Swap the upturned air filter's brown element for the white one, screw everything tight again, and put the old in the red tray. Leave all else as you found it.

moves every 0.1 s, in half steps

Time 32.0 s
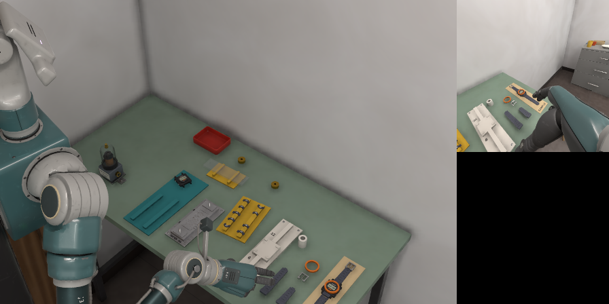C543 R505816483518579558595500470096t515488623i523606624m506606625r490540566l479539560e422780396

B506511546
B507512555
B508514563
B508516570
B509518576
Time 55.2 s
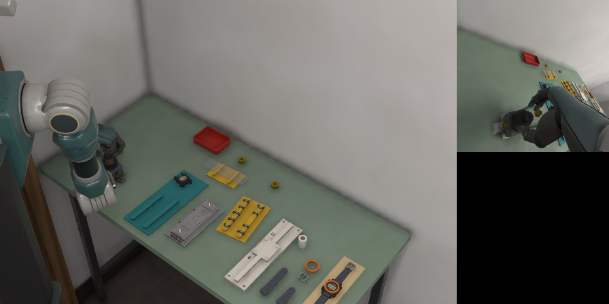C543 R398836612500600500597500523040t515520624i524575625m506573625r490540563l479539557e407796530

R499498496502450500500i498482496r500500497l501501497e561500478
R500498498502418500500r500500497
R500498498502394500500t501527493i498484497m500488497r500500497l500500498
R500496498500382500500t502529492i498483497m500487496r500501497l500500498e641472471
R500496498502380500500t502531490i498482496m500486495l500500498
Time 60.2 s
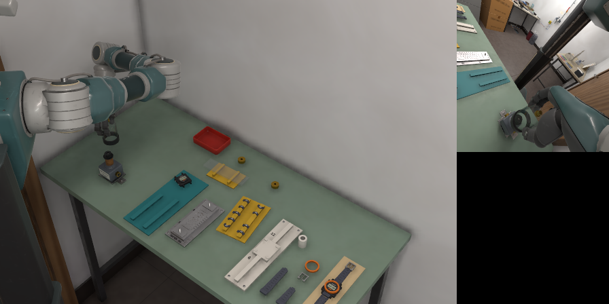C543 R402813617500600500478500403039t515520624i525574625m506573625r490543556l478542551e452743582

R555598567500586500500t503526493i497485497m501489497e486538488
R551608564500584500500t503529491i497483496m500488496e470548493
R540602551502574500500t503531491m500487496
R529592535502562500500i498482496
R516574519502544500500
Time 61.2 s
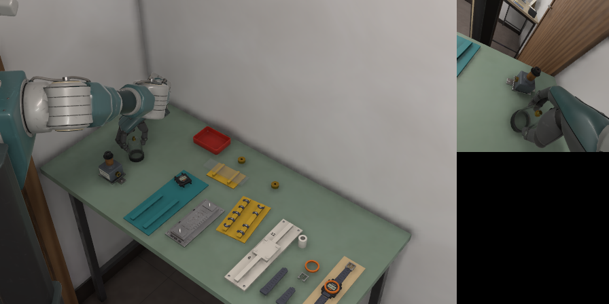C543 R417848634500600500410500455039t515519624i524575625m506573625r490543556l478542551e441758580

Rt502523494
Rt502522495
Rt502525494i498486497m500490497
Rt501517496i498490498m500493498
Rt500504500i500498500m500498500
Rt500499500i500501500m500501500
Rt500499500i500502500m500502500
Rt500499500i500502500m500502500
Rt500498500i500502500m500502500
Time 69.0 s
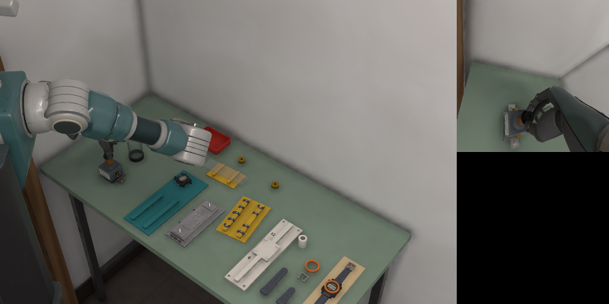C543 R399837613501600500467501594015t514532624i524561625m506562625r490541557l478541551e471763543

R495500497500412502500r500502499
R495500497500422502500
R495500497500432500500
R495500497500440500500
R495500497500444498500t505519494
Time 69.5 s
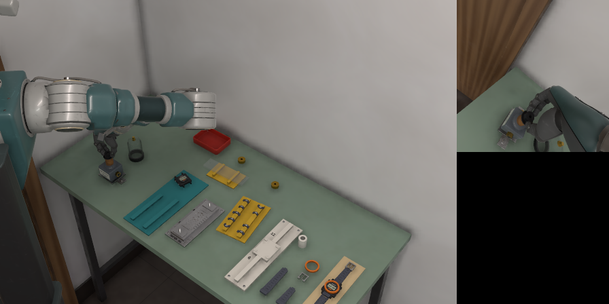C543 R399837613500600500416500555014t513532624i523561625m506562625r490543556l478541551e474747556

R496500499500444498500
R495500497500436498500t504517495i499492498m500490496
R495500497500424500500t504519493i499491497m500490495
R495500495500414500500m500489495
R495500495500400500500
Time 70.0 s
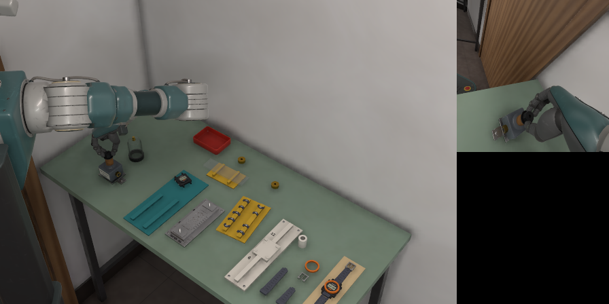C543 R399837613500600500400500499015t515532624i524561625m506561625r490543556l478541551e469748564

R495500495500388500500
R495500495502380498500e420512570
R497500494502378498500
R499500494502378498500
R499500494500380498500e417494554
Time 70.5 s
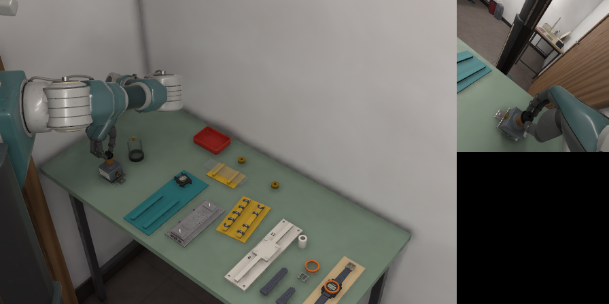C543 R398837613499600500448499415015t515531624i524561625m506561625r490543556l478541551e450751579

R499500494502380498500t502518494i498492498m500491496
R501500494502380498500t502516495i498493498m500492496l500501500
R501500494502380500500t502518494i498492498m500491496e447484532
R501500496502382500500t502520493i499491497
R501500496502400500500
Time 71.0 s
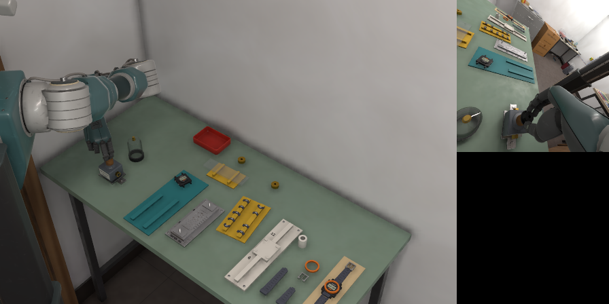C543 R398837612500600500537500407015t515531624i523561625m506561625r490543556l478542551e435747588

R500500498502426500500t502516495i499493498m500492496
R500500498500458500500t501506499i499498500m500497499
Rt500499500i499501500m499500500
Rt500499500i500502500m500501500
Rt500499500i500502500m500503500
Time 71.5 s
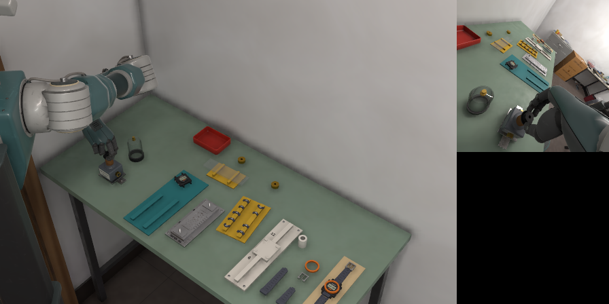C543 R399837612500600499575499433018t515529624i524562625m506561625r490543556l478542551e434746590

Rt501498500i500502500m500503500
Ri500503500m500503500
Rt501498500
R498498498500502500500
R498498498500522500500t500498500i500503500m500504500r500498503l501498503
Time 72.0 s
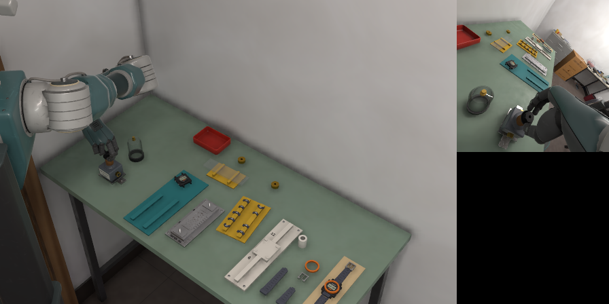C543 R398837612500600499574500433024t516527624i524566625m506565625r490543556l478542551e434746590

R498500498500546500500r500499503l500499503
R498500500500580500500r500498507l500499504e512512490
R498500500500606500500r500500504l500499502
R498498502500620500500r500500504l501498504
R498498500500624500500r500500502e555514467
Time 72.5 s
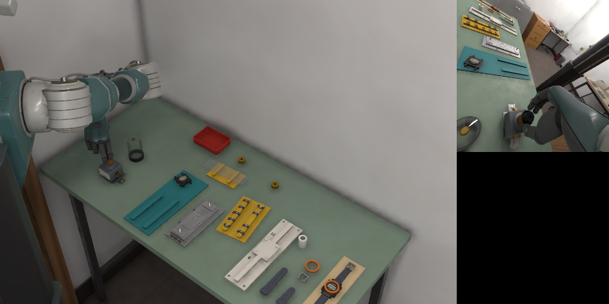C543 R398837612500600500523500403028t515525624i524568625m506569625r490541562l478540555e439749586

R498498500500624500500r500500502l501499503
R498498500500624502500r500500502e578506451
R500498500500624502500r500499501
R500498500500624502500r500499501
R502500498500624502500e584492429
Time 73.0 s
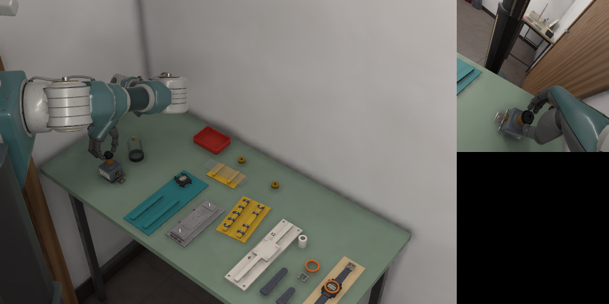C543 R399837613501600500419500441028t515525624i524568625m506569625r490540566l479539559e458751573

R502498498500622502500
R499498496500606502500
R497498494500584502500
R497500496502572500500
R498498498502568500500
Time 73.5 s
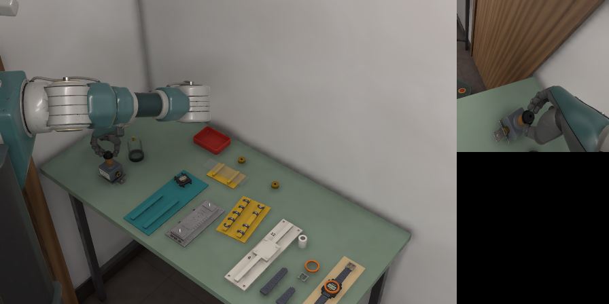C543 R399837613500600499401500517028t515525624i524568625m506569625r490540566l479539559e472747561

R497498494500564500500e519498472
R495498493498560502500e514526457
R497498494500558502500e507552440
R499500496500562500500
R500500498500570498500
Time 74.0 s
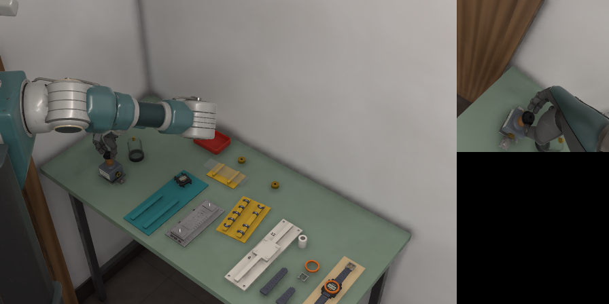C543 R399837612499600499427500569028t515525624i524568625m506569625r490540566l479539559e474753549

R498500498500580498500
R500500498502590500500
R500500498502604500500
R499500496500618500500
R497498496500624498500
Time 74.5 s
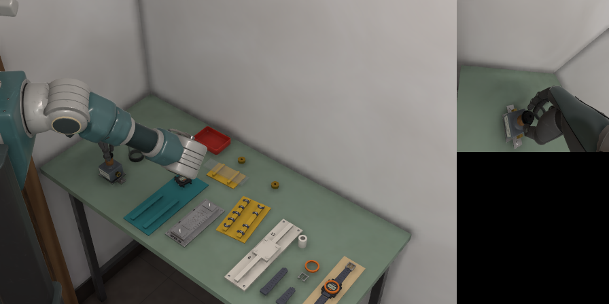C543 R399837612499600500501500600028t515525624i524568625m506569625r490540566l479539559e464773536

R497500496500618498500
R495500497500596498500e401562502
R495500495498568498500
R495500497498536498500
hold
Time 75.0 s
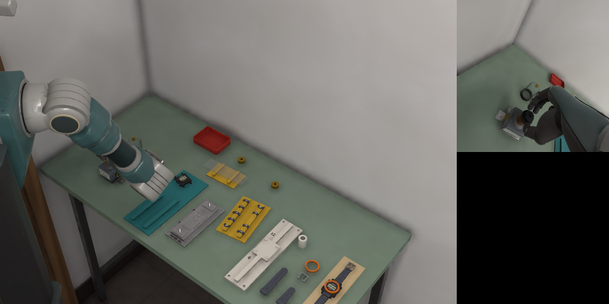C543 R399837612499600500566500575028t515525624i524568625m506569625r490540566l479539559e443788535

hold
R498498498
hold
hold
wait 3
R498498500t500504500i500496500m500496500
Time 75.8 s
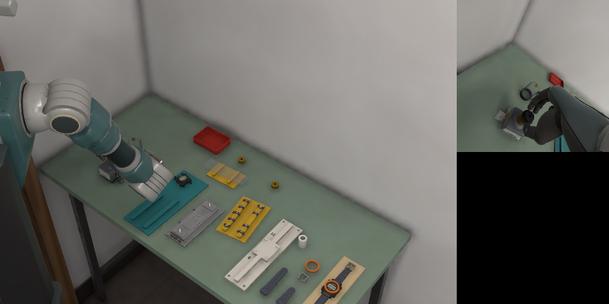C543 R399837612500600500567500574028t515525624i524568625m506569625r490540566l479539559e442788535

Rt500505500i500491500m500490500
Rt500505500i500495500m500495500
R497500496t499504500i500495500m500494500
Rt500504499i500498499m500497499
Rt501511496i499494498m500494497r500500498l500501499
Rt502518494i498491497m499490495r500500497l501500497
Rt502519494i498490497m499489495r500500497l501500497
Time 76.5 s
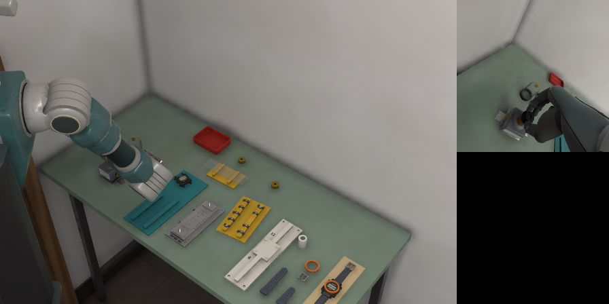C543 R399837612500600500567500574016t515531624i524561625m506562626r490540564l479539558e442788536

R498500498500494500500r500500497l501500497
R498500498500472500500m500489495r500500497
R498500500500444500500r500500497l500500498
R498500502500410500500r500500497l500500498e598440500
R498500502500388500500
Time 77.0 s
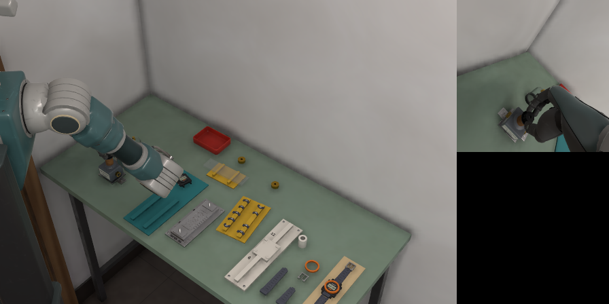C543 R399837612500600500538500593015t515531624i524561625m506562626r490540560l479539554e453782535

R498500500500378500500r500501497l500501498
R496500501500380502500e592402536
R496500499500392502500
R496500499500404502500
R496500499500416500500r499501499l500501499
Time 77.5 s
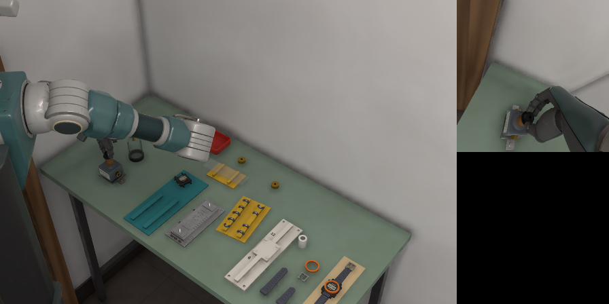C543 R399837613500600500445500583015t514531624i524560625m506562626r490541557l479540552e473760544

R496500499500426500500e514430563
R498500498502436500500
R498500498502440500500t504519494r500502499l500501500
R498500498500438500500
R498500498500434498500
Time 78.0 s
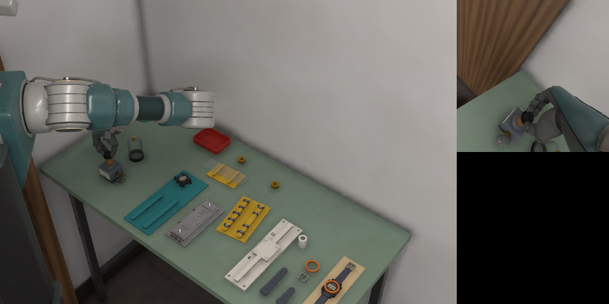C543 R399837613500600500408500540015t516531624i524561625m506561625r490543556l478542551e473748557

R496500499500428500500e476504533
R495500497500424500500
R495500497500408500500
R495500497502390500500e434516561
R495500497502378500500t500518494
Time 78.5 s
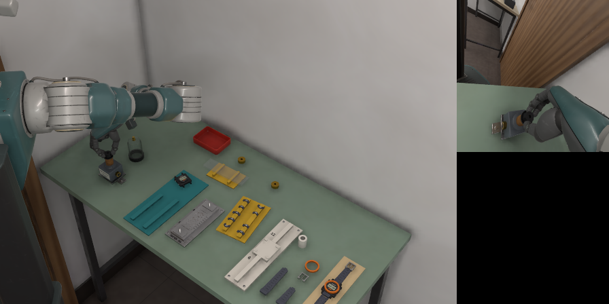C543 R398837613499600500405499468015t517531624i524561625m506561625r490543556l478542551e463751568

R497500496502376498500
R497500494502374498500e411502570
R497500496502374498500
R497500496502374498500
R499500496502376498500e429488542
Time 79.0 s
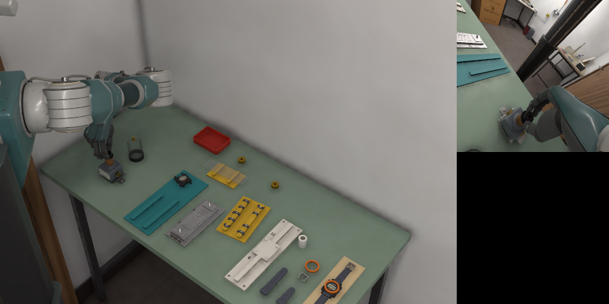C543 R398836613499600500483499401015t516531624i524561625m506561625r490543556l478542551e443751583

R499500496502376498500
R499500496502378498500
R500500498502396500500e473482519
R500500498502420500500t500515495i499492497m500491496
R498500498502454500500t500506498i500497499m500497498
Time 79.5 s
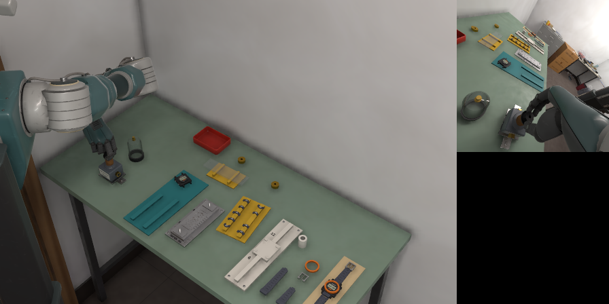C543 R398836612500600499569499427015t515531624i524561625m506561626r490543556l478542551e434746589

Rt501500500i500501500m500501500
Rt500499500i500501500
R498500498502500500500t500498500i499502500m500502500
Rt500498500i500502500m500502500
Rt500498500i500502500m500503500
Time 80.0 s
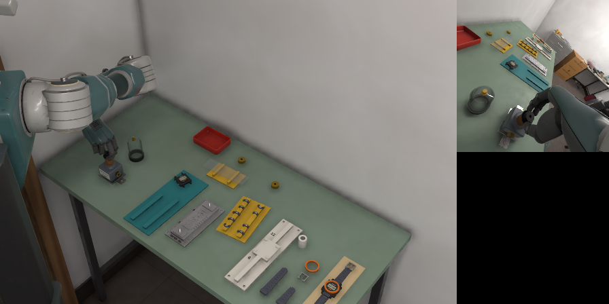C543 R398836612500600500574500433021t516528624i524564625m506564625r490543556l478542551e434746589

Ri500502500m500502500
R500500498500502500500i500502500m500502500
R498500498500522500500t500498500i500503500m500503500r500499502l500499501
R498498498500548500500r500498506l501498505
R498498498500582500500r500498504l500499504
R498500500500606500500r500497504l501498504e525516483
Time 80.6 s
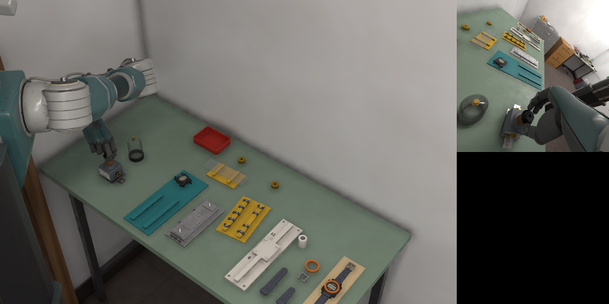C543 R398836612500600500551500414027t515526624i524568625m506568626r490541560l478540555e435748588

R498500500500620500500r500498504l501498503
R498498502500624500500l501499503
R500498500500626502500e568512459
R500498500500626502500r500501502
R500498500500626502500l500500501
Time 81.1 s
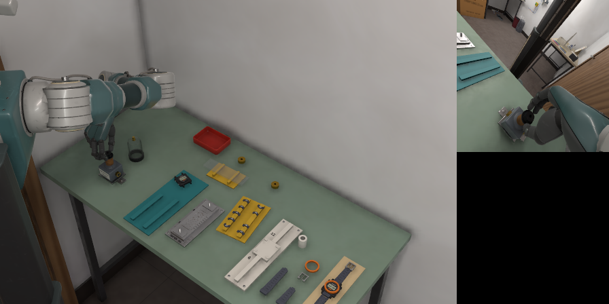C543 R398837613500600500459500409027t515526624i524568625m506568626r490539564l479539558e449751579

R500500500500624502500e587500431
R500500498500624502500
R500498498500622500500
R499498496500606502500e561480444
R498496498502584502500
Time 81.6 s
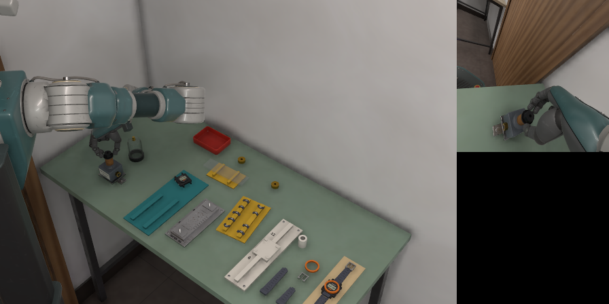C543 R399837613501600499400501492027t515526624i524568625m506568626r490540566l479539559e469749563

R497500496502570500500
R497500496500564500500
R497498494500562502500e518506468
R497498494500562502500e515532450
R497500493500562500500e506556436
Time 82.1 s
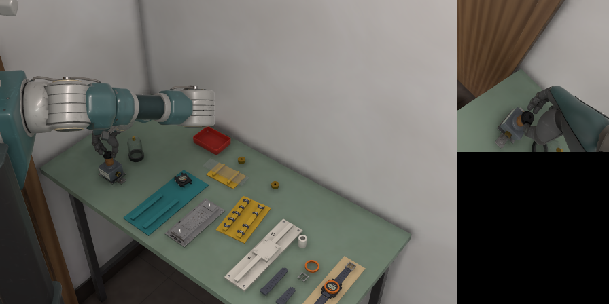C543 R399837613500600500415500553027t515526624i524568625m506568626r490540566l479539559e474749555

R499498496500564500500e496564434
R500498498500574500500
R500500498500586498500
R498500498500598498500
R498500498502610500500
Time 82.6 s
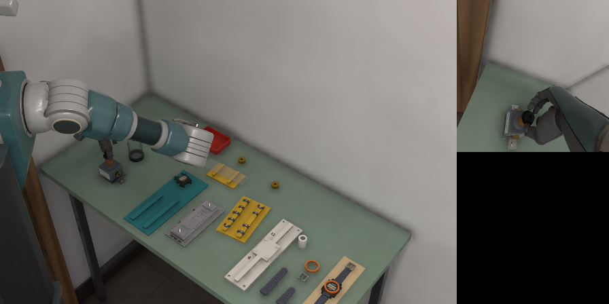C543 R399837613500600499467501594027t515526624i524568625m506568626r490540566l479539559e469766539

R500500498502620500500
R499500496500626498500e388594478
R497500494498618498500
R493500495500596498500
R493500495500566498500
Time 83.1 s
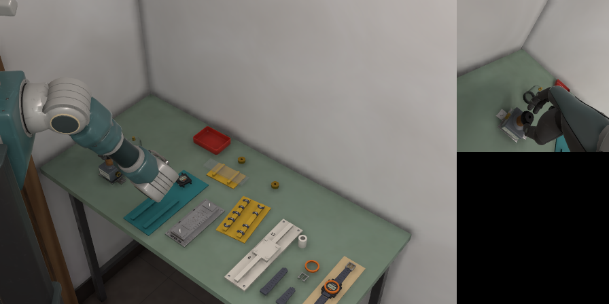C543 R399836612499600501560500580027t515526624i524568625m506568626r490540566l479539559e444787533

R495500497500532498500
R498500498498510498500
hold
hold
Rt500501500i500498500m500498500
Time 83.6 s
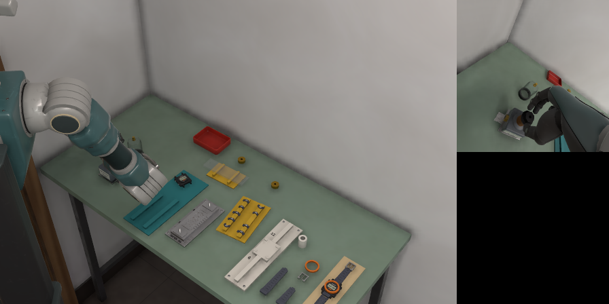C543 R399837612500600500571500570027t515526624i524568625m506568626r490540566l479539559e439789534

Rt500507500i500495500m500494500
Rt500509500i500495500
Rt500504500i500495500m500494500
Rt500498500i500495500m500495500
Rt500504499i499498500m500498499
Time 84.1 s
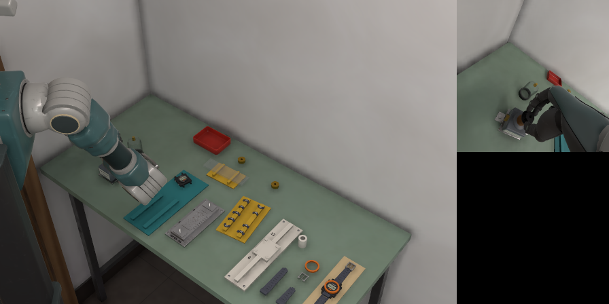C543 R399836612500600500571500570018t515530625i524563626m506563626r490540566l479539559e439789534

Rt501513496i499496498m500495497r500500498l500501499
Rt502521493i499494497m500493496r500500497l501500497
R497500496502498500500t502522493i499492497m499491496r500500497l501501497e509496502
R498498498502480500500t502520493m499490495r500500497e529488501
R500498500500456500500t502519494m499489495r500500497l501501498
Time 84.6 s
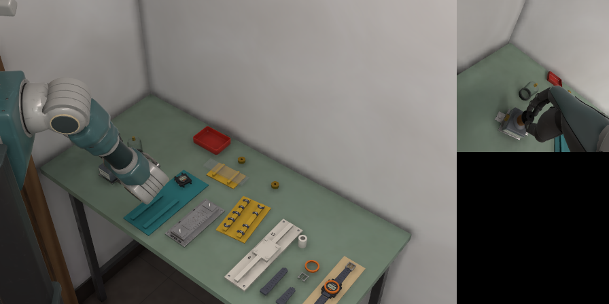C543 R399837612500600500568499574015t515532624i524562625m506563626r490540562l479540556e441788534

R500500502500422500500r500500497l500500498
R500498502500396500500r500500497l500500498e613432503
R498498502500378500500
R496500503500374500500r500501498l500501498
R496500501500384502500
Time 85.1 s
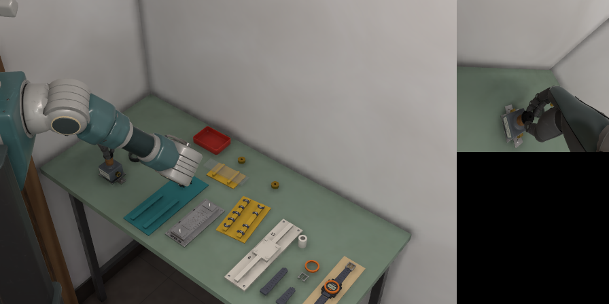C543 R399837613501600500488500599015t515531624i524561625m505562625r490540558l479540553e465772537

R496500499500396502500
R496500499500406502500r499501499l500501499e540412564
R496500499500420500500
R496500499500432500500
R496500499500438500500r500501499e500450555
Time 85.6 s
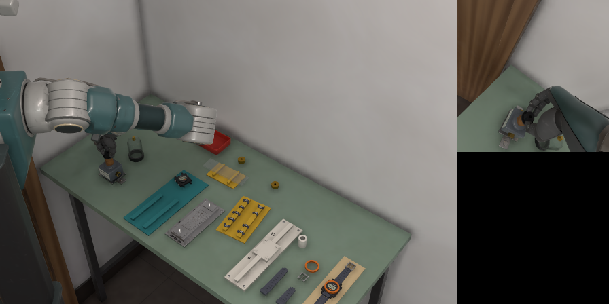C543 R399837613500600500426500567015t514531624i524561625m505562625r490542557l478542552e474753551

R498500498500436500500
R498500500500434500500
R496498499502430500500
R496498499502428500500
R494498499500414500500
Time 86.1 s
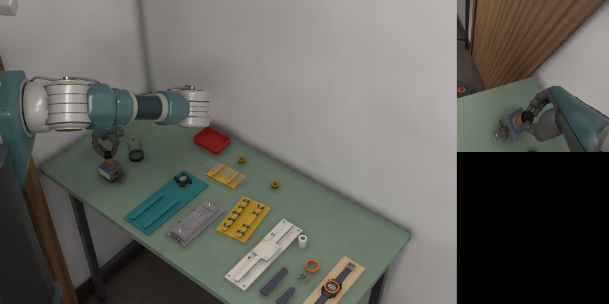C543 R399837613500600500401500510015t516532624i524562625m505562625r490542556l478542551e470750560

R493500497500394500500
R493500497500380500500e424514573
R493500497502374500500
R495500495502372498500
R495500495502372498500
